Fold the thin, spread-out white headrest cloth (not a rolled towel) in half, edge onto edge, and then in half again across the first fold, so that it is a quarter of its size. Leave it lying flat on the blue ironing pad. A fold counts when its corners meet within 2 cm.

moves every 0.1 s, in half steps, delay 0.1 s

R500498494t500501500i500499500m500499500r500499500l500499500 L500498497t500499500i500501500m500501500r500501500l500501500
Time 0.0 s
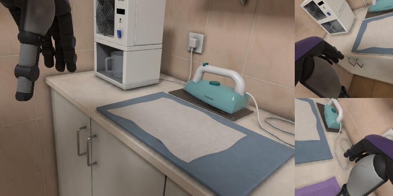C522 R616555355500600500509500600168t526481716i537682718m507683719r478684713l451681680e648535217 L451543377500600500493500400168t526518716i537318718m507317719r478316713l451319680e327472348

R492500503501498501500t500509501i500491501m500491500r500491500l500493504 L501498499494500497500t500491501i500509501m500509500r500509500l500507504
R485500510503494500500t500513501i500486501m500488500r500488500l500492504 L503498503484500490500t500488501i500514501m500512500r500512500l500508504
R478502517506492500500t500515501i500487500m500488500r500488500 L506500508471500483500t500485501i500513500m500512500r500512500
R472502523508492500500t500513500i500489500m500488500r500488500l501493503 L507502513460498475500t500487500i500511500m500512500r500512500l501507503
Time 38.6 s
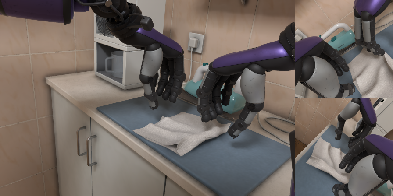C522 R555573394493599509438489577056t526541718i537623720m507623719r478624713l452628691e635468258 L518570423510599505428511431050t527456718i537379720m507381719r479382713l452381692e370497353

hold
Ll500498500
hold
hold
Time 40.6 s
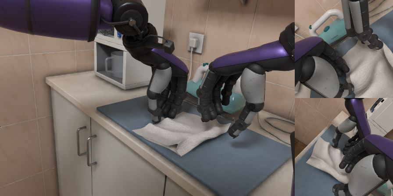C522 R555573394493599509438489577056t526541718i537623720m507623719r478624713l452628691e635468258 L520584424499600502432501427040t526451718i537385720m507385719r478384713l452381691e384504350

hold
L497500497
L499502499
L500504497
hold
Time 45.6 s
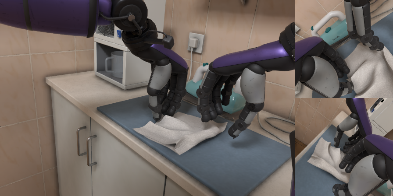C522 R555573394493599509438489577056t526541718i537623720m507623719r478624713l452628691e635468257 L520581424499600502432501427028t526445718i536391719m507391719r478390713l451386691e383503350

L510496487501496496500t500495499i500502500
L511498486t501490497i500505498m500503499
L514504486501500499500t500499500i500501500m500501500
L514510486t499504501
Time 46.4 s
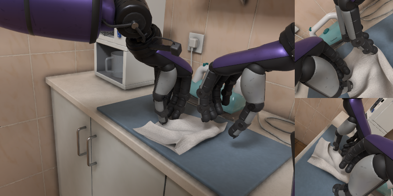C522 R555573394493599509438489577056t526541718i537623720m507623719r478624713l452628691e635468257 L524584421501600503434503425021t526442717i536394719m507394719r478393712l452389691e384503350

hold
hold
Lt500497500i500504500m500504500r500503500l500505500
Lt500496500r500504500
L499500496i500505500m500505500r500504500l500506500
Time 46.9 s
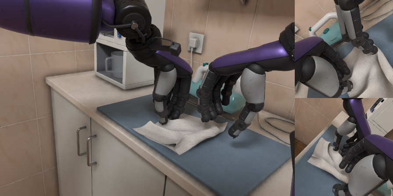C522 R555573394493599509438489577056t526541718i537623720m507623719r478624713l452628691e635468258 L523584421501600503434503425018t526440717i536396719m507396719r478394712l451392691e384504350

Lt500497500i500505500m500505500r500504500l500506500
L500500497t500497500i500505500m500505500r500504500l500506500
Lt500497500i500505500m500505500r500504500l501506500
L500502497t500497500i500505500m500505500r500504500l501506500
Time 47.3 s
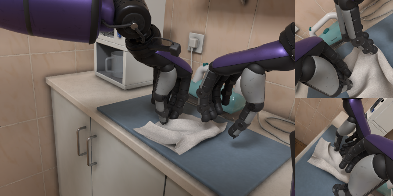C522 R555573394493599509438489577056t526541718i537623720m507623719r478624713l452628691e635468258 L523584421501600503434503425008t526436717i536402720m507402719r478399712l451400691e384504350

Lt500497500i500506500m500505500r500504500l500506500
Lt501496500i500507499m500505500r500504500l500505500
L500500497t501496500i500508499m500505500r500504500l500504500
Lt501500500m500505500r500504500
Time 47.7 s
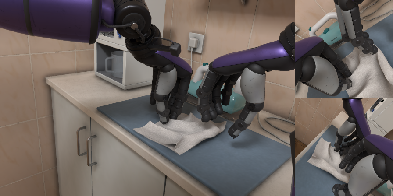C522 R555573394493599509438489577056t526541718i537623720m507623719r478624713l452628691e635468258 L523584421501600503434503425001t526434718i537407720m507408719r478405712l452407691e384504350

Lt501494498i500506498m500502499r500507500
Lt502483495i499510496m500504498
Lt503474492i498514495m501505497
Lt503473491i498516494
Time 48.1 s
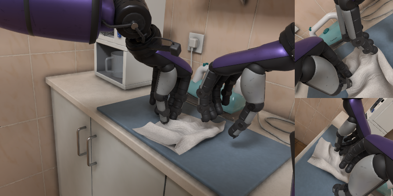C522 R555573394493599509438489577056t526541718i537623720m507623719r478624713l452628691e635468258 L524584421501600503434503425000t526433717i537408720m507411719r478412713l452409691e384504350

hold
Lm500505497
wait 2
L500488497
L501478499
L501470499
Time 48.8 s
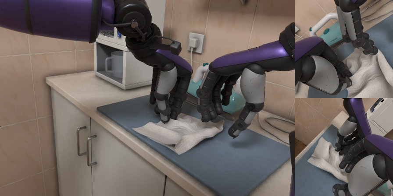C522 R555573394493599509438489577056t526541718i537623720m507623719r478624713l452628691e635468257 L524582421501600503434503425000t526432717i537408721m507412718r478412712l452409691e384503350

L501472499
L501482499
hold
hold
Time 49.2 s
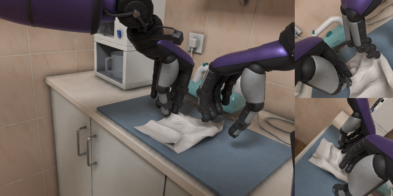C522 R555573394493599509438489577056t526541718i537623720m507623719r478624713l452628691e635468258 L524578421501600503434503425000t526431717i537408721m507412718r478412712l452409691e385501350

hold
hold
R494498509503500497500t501506500i500495500m500496500r500496500l500496500
R488500521506500497500m500495500r500495500l500495500
R481508531506500494500i500495500m500495500r500495500l500495500
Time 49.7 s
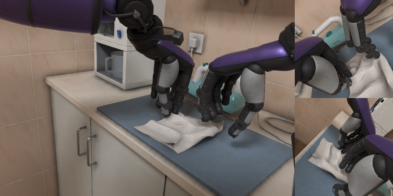C522 R555573395494599510438489577054t526542718i537622720m507622719r478623713l452627691e635467258 L524578421501600503434503425000t526431717i537408721m507412718r478412712l452409691e385501350

R481518534507500493500t500504499m500499499
R486532526507500496500t500499500m500501500
R492540514t500499500m500499500
R497538503t500499501
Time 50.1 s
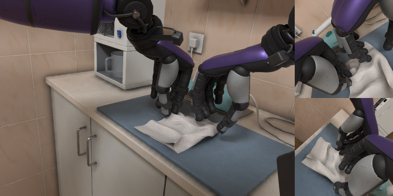C522 R551577402498599512437489577044t527548717i537617720m507618719r478618713l452622691e629463267 L524578422501600503434503425000t526431717i537408721m507412718r478412712l452409691e385501350

R500526497
R499512496
hold
hold
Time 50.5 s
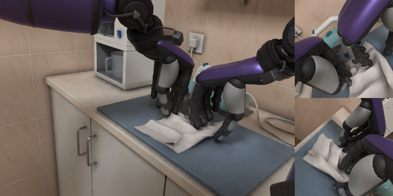C522 R551583403497599514437488577044t526547718i537617720m507617719r478618713l452622691e629465269 L524578421501600503434503425000t526431717i537408721m507412718r478412712l452409691e385501350

hold
hold
Rt500505500i500495500m500497501r500496500l500496500
R499498499t500506500m500496501r500495500l500495500
Rt500506500i500494500m500495500r500495500l500495500
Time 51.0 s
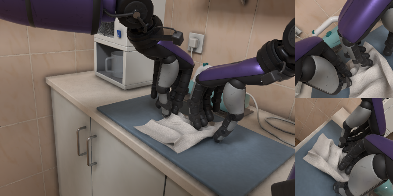C522 R551583403497599514437487577039t527549718i537614720m507615720r478616713l452620691e629465269 L524578421501600503434503425000t526431717i537408721m507412718r478412712l452409691e385501350

R499498499t500506500i500494500m500494500r500495500l500494500
R497498497t500505500i500494500m500494500r500495500l500494500
R496498499t500505500i500494500m500494500r500495500l500494500
Rt499505500i500494500m500494500r500495500l500494500
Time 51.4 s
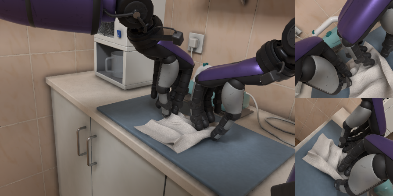C522 R551583404497599514437488577024t527557718i537607720m507608720r478609713l452612691e629465270 L524578421501600503434503425000t526431717i537408721m507412718r478412712l452409691e385501350

R499498499t499505500i500494500m500494500r500495500l500494500
R499498499t500505500i500494500m500494500r500495500l500494500
Rt500506500i500494500m500494500r500495500l500494500
R497498500t500506499i500493499m500494499r500495500l500494500
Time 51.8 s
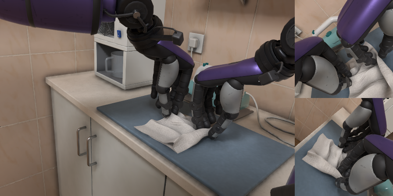C522 R550584404497599514437488577011t526563718i537600720m507600720r478603713l452604691e628465270 L524578421501600503434503425000t526431717i537408721m507412718r478412712l452409691e385501350

Rt500506499i500493499m500494499r500495500l500494500
Rt500506500i500493500m500494500r500495500l500494500
R497500497t500505500i500494500r500495500l500494500
Rt500506500i500493499m500495500r500495500l500494500
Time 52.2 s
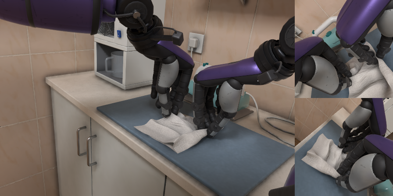C522 R550584405497599514437487577000t526568718i537594721m507593719r478597713l451596691e628465271 L524578421501600503434503425000t526431717i537408721m507412718r478412712l452409691e385501350

Rt500505499i500495499m500495500r500495500
Rt501513496i499491497m500497498r500494500
Rt502523492i498485495m500494497
Rt503531489i498481493m501492496
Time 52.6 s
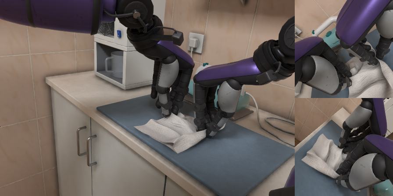C522 R550584405497599514437487577000t526568719i537593721m507591720r478590713l451592691e628464271 L524578421501600503434503425000t526431717i537408721m507412718r478412712l452409691e385501350

hold
hold
hold
hold
R501484496504500501500 L500486500501500499500
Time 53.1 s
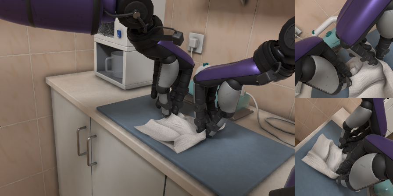C522 R550584405497599514437487577000t527569719i537593721m507590720r478588713l451592691e628465271 L524578421501600503434503425000t526431717i537408721m507412718r478412712l452409691e385501350

R504468496509498503500 L506476503503500497500
R508452494510498504500 L507464504504502496500
R510446493511498505500 L510458504506502494500
R510444493513498507500 L509458508507502493500
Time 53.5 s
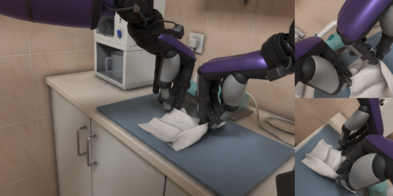C522 R551576405495598520437481575000t527569719i537593721m507590720r478588713l451592691e631466266 L526573423503600505433506426000t526431717i537408721m507412718r478412712l452409691e385499350

R508446494511498505500 L510460507506504494500
R507456496509498506500 L507468504504502496500
R504470496504498504500 L503478503503500494500
R501486496 L501490501
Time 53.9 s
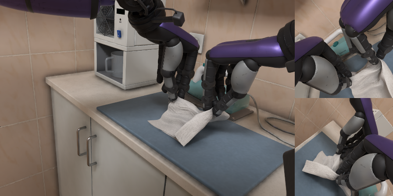C522 R552566405490595529437472572000t526569719i537593721m507590720r478588713l452592691e637471257 L528565425507599509433511427000t526431717i537408721m507412718r478412712l452409691e384496349

hold
R499498496500500500500
hold
hold
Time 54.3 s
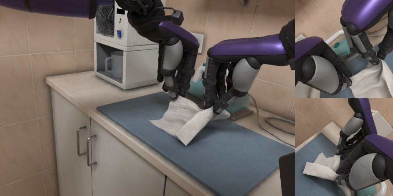C522 R552565405489595529437471572000t526569719i537593721m507590720r478588713l452592691e638473255 L528565425509599509433512427000t526431717i537408721m507412718r478412712l452409691e384496350

hold
hold
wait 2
R503482497504498501500 L501486499503502500500
R508466497511496503500 L506476503504502499500
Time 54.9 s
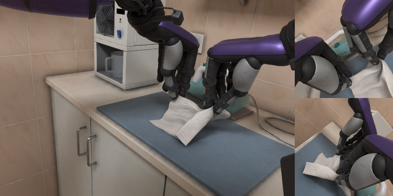C522 R552565405489595529436471571000t526569719i537593721m507590720r478588713l452592691e638473255 L528565425509599509433513427000t526431717i537408721m507412718r478412712l452409691e383496350

R516452498518496504500 L511464505504502496500
R518446498521496507500 L517460508506504494500
R520444503523494508500 L519458512508504494500
R521446504523494505500 L520460514507502493500
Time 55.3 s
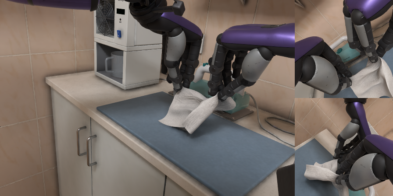C522 R555554406485589542435459564000t526569719i537593721m507590720r478588713l452591691e643481248 L531558428512599512431517430000t526431717i537408721m507412718r478412712l452409691e385494349

R523450502521494504500 L520464514506502494500
R518454501520496505500 L517468514506502494500
R517466503516498504500 L516474510506502494500
R514476503513498504500 L513480507504500496500
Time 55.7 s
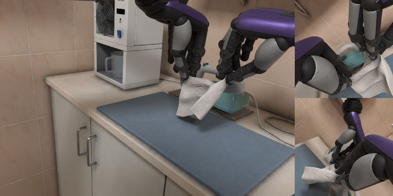C522 R560544409481581555434448554000t526569719i537593721m507590720r478588713l452591691e647493241 L536550432515598515430522432000t526431717i537408721m507412718r478412712l452409691e388493348

R506484500
L501494499503500497500
L499498496
hold
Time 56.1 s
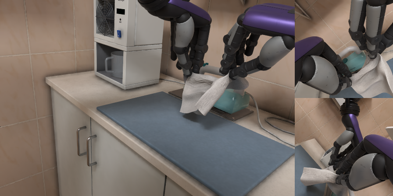C522 R561541410479578558435445551000t526569719i537593721m507590720r478588713l452591691e647497239 L538548433517597517431524432000t526431717i537408721m507412718r478412712l452409691e390492347

hold
hold
R497496494
hold
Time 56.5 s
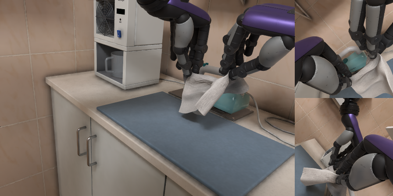C522 R561541410479579558435445551000t526569719i537593721m507590720r478588713l452591691e647497239 L538549433517597517431524432000t526431717i537408721m507412718r478412712l452409691e389492347

hold
hold
hold
hold
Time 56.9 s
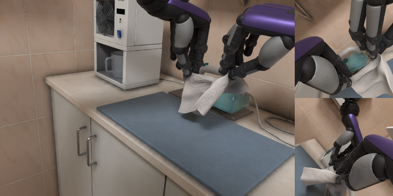C522 R561541409479579558435445551000t526569719i537593721m507590720r478588713l452591691e647497239 L538549433517597517431524432000t526431717i537408721m507412718r478412712l452409691e389492347

hold
hold
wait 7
R497498494507500493500
R494502492513500487500
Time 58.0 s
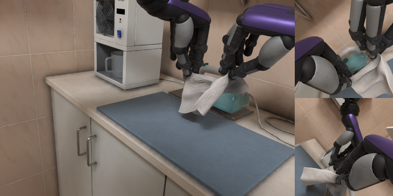C522 R561541409479579558435445551000t526569719i537593721m507590720r478588713l452591691e647497239 L538549433517597517431524432000t526431717i537408721m507412718r478412712l452409691e389492347

R494506489517500480500
R494508489521500476500
R493506490518498479500
R491506489514498483500
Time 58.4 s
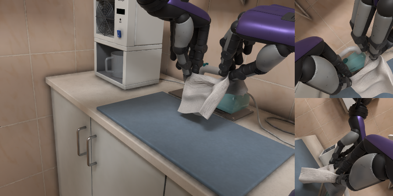C522 R561543409490572568427448545000t526569719i537593721m507590720r478588713l452591691e648495236 L538549433517597517431524432000t526431717i537408721m507412718r478412712l452409691e389492347

R493506490511500483500
R491506492508500486500
R491502492505498489500
R496504493504500490500e500526528
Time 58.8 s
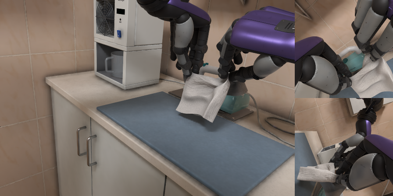C522 R560544409497565576421452538000t526569719i537593721m507590720r478588713l452591691e647490235 L538549433517597517431524432000t526431717i537407721m507412718r478412712l452409691e389492347

R494504494504502490500e502544530
R493508493507502490500e500538528
R490504493510500493500e500524523
R496502493511500491500e500520520
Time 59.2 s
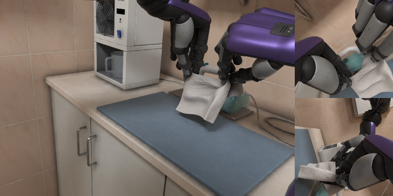C522 R560545409502563578418457537000t526569719i537593721m507590720r478588713l452591691e648497235 L538549433517597517431524432000t526431717i537407721m507412718r478412712l452409691e389492347

R498506493511498489500e498518525
R497508494513498487500e499522524
R497508494513498487500e498516525
R497506494511498489500e499510524
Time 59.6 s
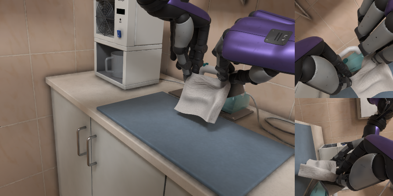C522 R560546409508556583414461534000t526570719i537593721m507590720r478588713l452591691e649504234 L538549433517597517431524432000t526431717i537407721m507412718r478412712l452409691e389492347

R499500496508498494500
hold
R500498497500500500500
hold
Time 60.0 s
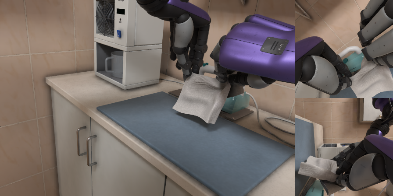C522 R560546408510550586412464531000t526570719i537593721m507590720r478588713l452591691e649507233 L538548433517597517431524432000t526431717i537407721m507412718r478412712l452409691e389492347

hold
hold
hold
hold
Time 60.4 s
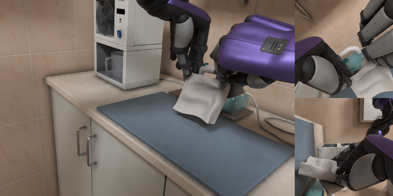C522 R560546408510550586412464531000t526570719i537593721m507590720r478588713l452591691e649506233 L538549433517597517431524432000t526431717i537407721m507412718r478412712l452409691e389492347

hold
hold
hold
R503498500501500499500 L500498497
R513498507e493490530 L509498506
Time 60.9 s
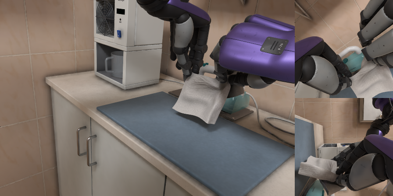C522 R560547408510550586412464531000t526570719i537593721m507590720r478588713l452591691e649506233 L538549433517597517431524432000t526431717i537407721m507412718r478412712l452409691e389492347

R521502515503500497500e493486533 L517500514501500499500
R523510517504500499500 L519506512503500497500
R517522511503500497500 L513514507506498494500
R513524507504500496500 L509516506508498494500
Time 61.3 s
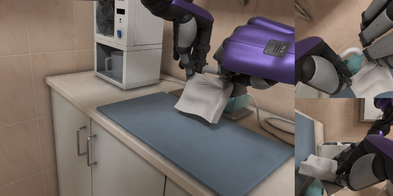C522 R563548412510548587412465530000t526570719i537593721m507590720r478588713l451591691e649506234 L541549436517597517430524432000t526431717i537407721m507412718r478412712l452409691e394494346

R497524494504500496500 L491518494510498493500
R481530482 L477522478508500491500
R466518469 L464522468507500493500
R457510461 L457514464504502496500
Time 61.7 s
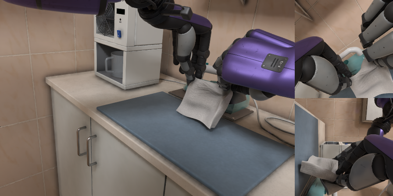C522 R563554411511546588411465529000t526570719i537593721m507590720r478588713l451591691e649506235 L541554435522595523433532433000t526431717i537407721m507412718r478412712l452409691e387496349

R457502458497502500500 L455512457500502497500
R457502461496500501500e493466530 L455516457497502500500e455528515
R463510467494500503500e492458534 L457524464
R466510469493500504500e493458533 L463532469496502504500
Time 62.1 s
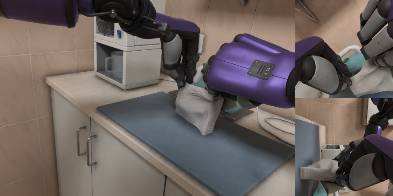C522 R554556404512547587411465531000t526570719i537593721m507590720r478588713l452591691e649506234 L532556428527592528435539435000t526431717i537407721m507412718r478412712l452409691e371498353

R470510471492500506500e491462538 L471526472
R478510476492502506500e491470538 L474522475
R490506487 L486512486496500501500
hold
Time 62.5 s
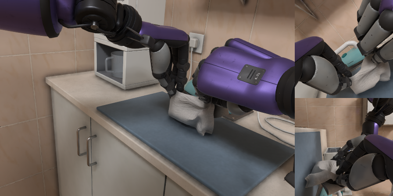C522 R548559399511551585413463533000t526570719i537593721m507590720r478588713l451591691e648501236 L525560423527592528435539435000t526431717i537407721m507412718r478412712l452409691e362500354

R503500500
R501496499499498499500
L499496496
hold
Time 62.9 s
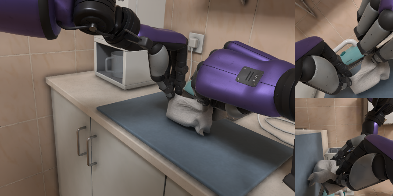C522 R548560398510552585413463533000t526570719i537593721m507590720r478588713l452591691e648500236 L525563422527593526435538434000t526431717i537407721m507412718r478412712l452409691e362501354

hold
hold
R501494496
R503494497
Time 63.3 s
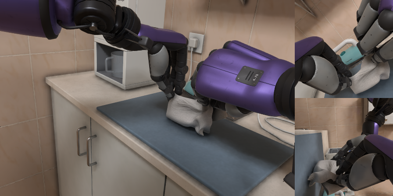C522 R548560398510552585413463533000t526570719i537593721m507590720r478588713l451591691e648500236 L525563422527593526434537434000t526431717i537407721m507412718r478412712l452409691e362501354

hold
hold
hold
hold
hold
